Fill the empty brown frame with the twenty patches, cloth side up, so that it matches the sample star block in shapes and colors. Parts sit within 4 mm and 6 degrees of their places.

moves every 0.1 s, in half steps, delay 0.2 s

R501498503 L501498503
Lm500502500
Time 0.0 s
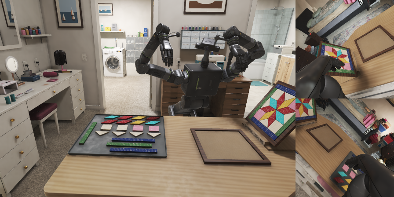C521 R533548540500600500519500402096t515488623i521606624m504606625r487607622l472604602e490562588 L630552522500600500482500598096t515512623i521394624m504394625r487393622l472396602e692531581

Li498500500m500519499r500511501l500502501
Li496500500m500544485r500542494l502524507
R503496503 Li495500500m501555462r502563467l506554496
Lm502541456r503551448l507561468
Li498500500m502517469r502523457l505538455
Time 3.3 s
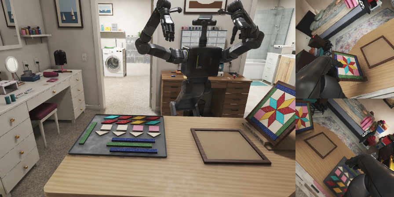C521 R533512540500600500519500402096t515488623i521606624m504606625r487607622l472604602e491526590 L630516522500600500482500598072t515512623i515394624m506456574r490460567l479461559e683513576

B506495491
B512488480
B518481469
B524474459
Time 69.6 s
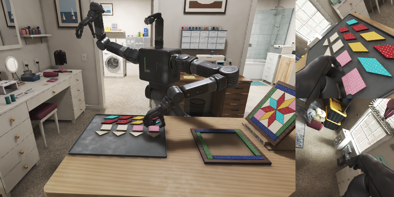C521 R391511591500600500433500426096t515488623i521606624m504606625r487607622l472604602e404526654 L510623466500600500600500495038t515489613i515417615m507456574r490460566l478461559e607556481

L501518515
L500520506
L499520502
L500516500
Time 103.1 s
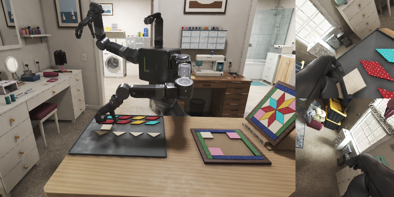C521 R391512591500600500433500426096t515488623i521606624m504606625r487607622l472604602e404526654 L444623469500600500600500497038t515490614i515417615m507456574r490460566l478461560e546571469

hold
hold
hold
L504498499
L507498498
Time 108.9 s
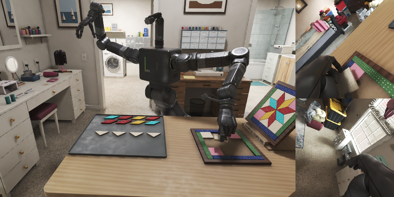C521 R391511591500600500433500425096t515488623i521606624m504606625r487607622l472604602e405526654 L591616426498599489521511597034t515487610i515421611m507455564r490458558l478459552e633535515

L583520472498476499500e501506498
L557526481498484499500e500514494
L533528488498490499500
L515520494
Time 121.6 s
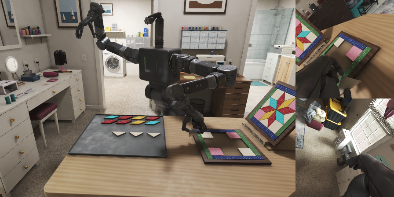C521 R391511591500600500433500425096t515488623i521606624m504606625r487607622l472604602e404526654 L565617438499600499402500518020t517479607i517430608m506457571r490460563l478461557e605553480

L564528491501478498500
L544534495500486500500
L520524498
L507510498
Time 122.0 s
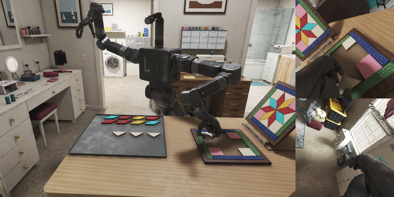C521 R391511591500600500433500426096t515488623i521606624m504606625r487607622l472604602e405526654 L578623436500600499400500505020t517479607i517430608m506457571r490460563l478461557e611553484

hold
hold
L496502501
L496508501498502499500
L496512499
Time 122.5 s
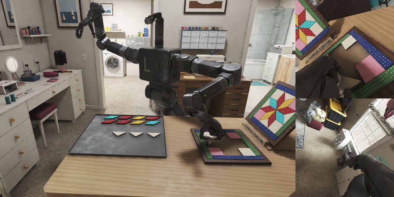C521 R391511591500600500433500426096t515488623i521606624m504606625r487607622l472604602e404526654 L578624436500600499400500505020t517479607i517430608m506457571r490460563l478461557e611553484

L498512499
L500510500
L500508500
L497506501500498500500
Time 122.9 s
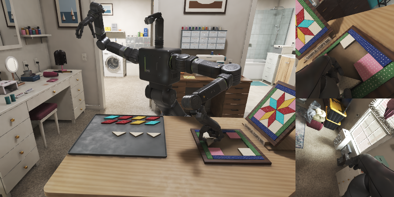C521 R391511591500600500433500425096t515488623i521606624m504606625r487607622l472604602e404526654 L577626436500600498400500505020t517479607i517430608m506457571r490460563l478461557e610554483

L496504501
L494500500500498500500
L494500498500498500500
L496498499i500501500
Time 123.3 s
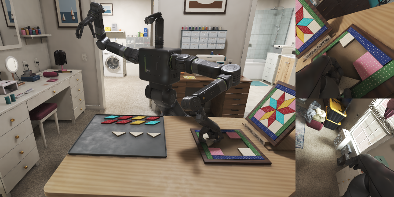C521 R391511591500600500433500426096t515488623i521606624m504606625r487607622l472604602e404526654 L577627436500600498400500504020t517479607i517430608m506457571r490460563l478461557e609554483

Lt500501500i500499500
Lt500502500
Lt500503500i500498500
Lt500501500i500497500m500500501r500500501l500500501
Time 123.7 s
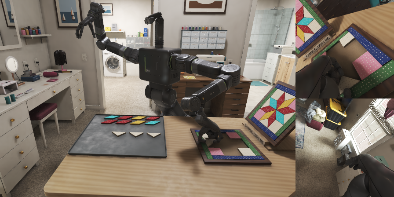C521 R391511591500600500433500425096t515488623i521606624m504606625r487607622l472604602e404526654 L577627436500600498400500504021t517479606i517429608m506457571r490460563l478461557e609554483

Lm500500502r500500502l500500502
Lm500500503
Lr500500502
Ll501500501
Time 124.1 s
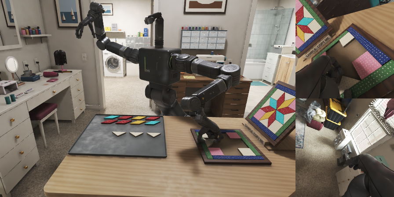C521 R391511591500600500433500426096t515488623i521606624m504606625r487607622l472604602e405526654 L576627436500600498400500504024t517481606i517426608m506457573r490460565l478461558e609554483

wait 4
L501500503
hold
hold
L500498500
hold
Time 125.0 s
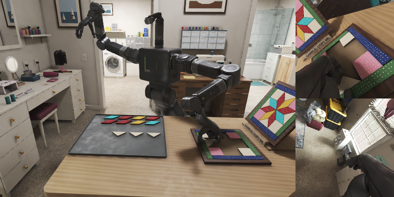C521 R391511591500600500433500426096t515488623i521606624m504606625r487607622l472604602e404526654 L577628436500600498400500504024t517481606i517426608m506457574r490460566l479461559e609554483

L500494500
L498486499
L494474500500502500500t499501500i499499499
L485462501500506500500
L467456506500512500500i500499500
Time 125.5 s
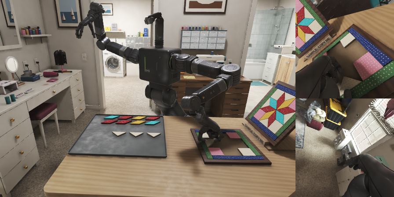C521 R391511591500600500433500426096t515488623i521606624m504606625r487607622l472604602e404526654 L576625436500600498400500504024t517481606i517426608m506457574r490460566l479461559e610554483

L446460510501522498500
L425468511501530498500e473494479
L410480513500536500500
L403488515500538500500
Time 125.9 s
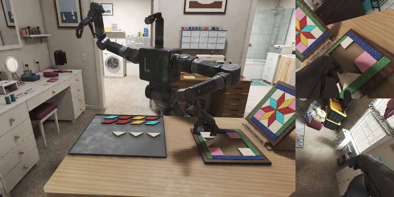C521 R391511591500600500433500426096t515488623i521606624m504606625r487607622l472604602e405526654 L564617438500600498402501521026t516482606i516425608m506457574r490460566l479461559e607553481

L402496516502540501500
L403498515502540501500
L403500515500540500500
L402500516500540500500
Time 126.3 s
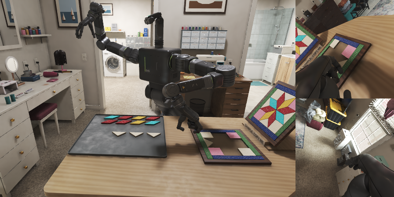C521 R391511591500600500433500426096t515488623i521606624m504606625r487607622l472604602e404526654 L544616441500600499412500548026t516482606i517425608m506457574r490460566l479461559e597554475

L402500516500540500500e441500474
L403498515500540500500
L403498515500540500500
L403498515502540501500
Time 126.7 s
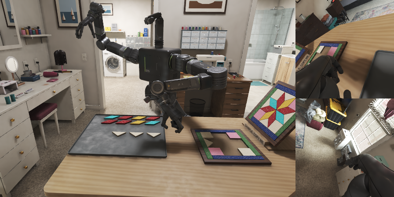C521 R391512591500600500433500426096t515488623i521606624m504606625r487607622l472604602e404526654 L526616444500600499427501568026t516482606i517425608m506457574r490460566l479461559e584555470

L402500516502540501500
L405498515500540500500
L405498515499540502500e437500492
L405498515499540502500e437494494
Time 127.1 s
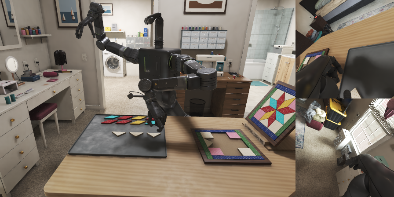C521 R391512591500600500433500426096t515488623i521606624m504606625r487607622l472604602e404526654 L506616447501600500449500586026t516482606i517425608m506457574r490460566l479461559e571556467

L405500515500540500500
L404504517500540500500
L405504515499540502500
L411510515499538502500
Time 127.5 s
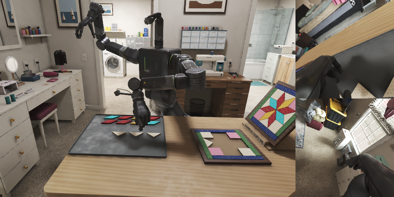C521 R391512591500600500433500426096t515488623i521606624m504606625r487607622l472604602e404526654 L483616451501600500479500598026t516482606i517425608m506457574r490460566l479461559e557556466

L420518514500534500500e448504506
L438528509500528500500
L460532506499518502500
L480528504499510502500
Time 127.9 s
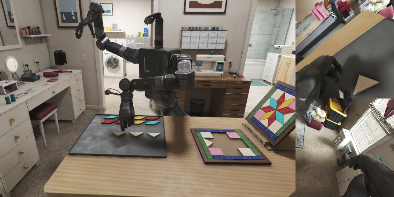C521 R391512591500600500433500425096t515488623i521606624m504606625r487607622l472604602e404526654 L468621453501600500502500600026t516482606i517425608m506457574r490460566l479461559e546557467

L496512501
L502502501
hold
hold
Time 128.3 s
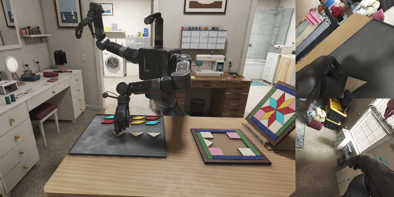C521 R391512591500600500433500425096t515488623i521606624m504606625r487607622l472604602e404526654 L466624454501600499505501600026t516482606i517425608m506457574r490460566l479461559e544559468

hold
L503498499
L505498497
hold
hold
